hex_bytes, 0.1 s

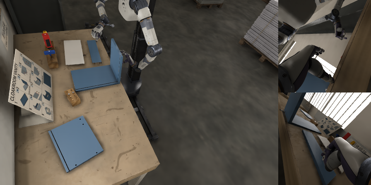R -242 973 1385, -17 88 -44, -32 -47 -82, 0, tips 21 45 81, 17 48 124, 6 44 74, -10 40 66, -22 39 60. L -17 1026 1242, -92 -8 -38, 16 82 -56, 96, tips 15 12 123, 21 -106 124, 4 -106 126, -13 -107 121, -28 -103 103. Base. Camera 1888, 13 76 63, 99 -16 0

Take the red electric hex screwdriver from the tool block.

800800800800800800FFF8008008008008008008008008008008008008008008008008008008008008000008008008008008008008008008008008008008008008007F4697809
